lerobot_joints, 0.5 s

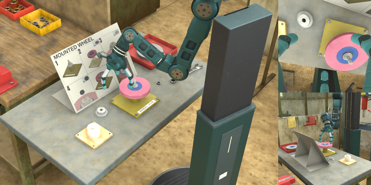R joints -41 8 119 29 -97 142, 319 273 161, 0 -1 -100, 0 -100 1, 119, tips 0 -68 152, 58 34 152, -58 34 152. Torso joints 813. Base. Camera -1026 1017 1392, 64 -41 -65, -53 -85 1
{"j1.pos": -40.6, "j2.pos": 8.2, "j3.pos": 118.5, "j4.pos": 29.2, "j5.pos": -97.5, "j6.pos": 142.1, "grip.pos": 80, "thumb_x.pos": 0.0, "thumb_y.pos": -68.5, "thumb_z.pos": 152.4, "index_x.pos": 58.4, "index_y.pos": 33.7, "index_z.pos": 152.5, "middle_x.pos": -58.4, "middle_y.pos": 33.7, "middle_z.pos": 152.4, "t1.pos": 813.1, "forward.pos": 0.0, "left.pos": 0.0, "turn_left.pos": 0.0}

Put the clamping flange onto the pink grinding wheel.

{"j1.pos": -49.8, "j2.pos": 15.3, "j3.pos": 95.0, "j4.pos": 24.9, "j5.pos": -78.9, "j6.pos": 141.8, "grip.pos": 56, "thumb_x.pos": 0.0, "thumb_y.pos": -55.4, "thumb_z.pos": 152.5, "index_x.pos": 39.3, "index_y.pos": 22.5, "index_z.pos": 152.5, "middle_x.pos": -39.2, "middle_y.pos": 22.4, "middle_z.pos": 152.4, "t1.pos": 813.0, "forward.pos": 0.0, "left.pos": 0.0, "turn_left.pos": 0.0}
